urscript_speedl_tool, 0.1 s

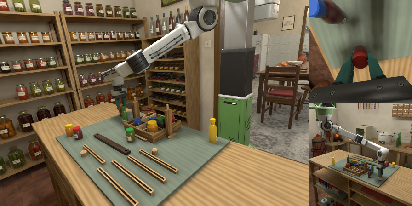R -259 354 1126, 0 100 0, -74 0 -68, 36. Base. Camera 430, -3 29 96, 100 9 0

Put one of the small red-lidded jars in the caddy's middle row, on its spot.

speedl(in_tool([0.004, -0.005, -0.080, 0.00, 0.00, 0.00]), a=5)
rq_move(254)
set_base([0.000, 0.000, 0.00])
